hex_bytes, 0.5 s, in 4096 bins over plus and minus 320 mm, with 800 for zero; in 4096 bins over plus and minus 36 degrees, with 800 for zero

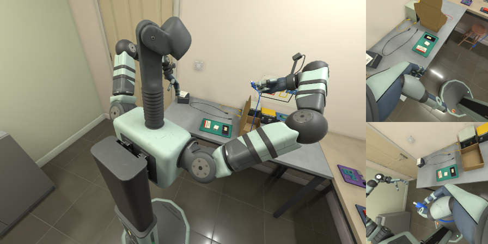R 336 282 619, -98 16 10, 18 70 69, 3, tips 13 28 104, 13 48 106, 6 38 54, -9 36 48. L -27 494 900, -3 67 -74, -65 -57 -50, 81, tips 13 10 103, 18 -89 104, 3 -89 105, -11 -90 102. Base. Camera 1666, 4 64 77, 100 -7 0

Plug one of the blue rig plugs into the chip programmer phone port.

80580080B800800800FFF8008008008008008008008008008008008007F78037FF8008008000008008008008008008008008008008008008008B7789800
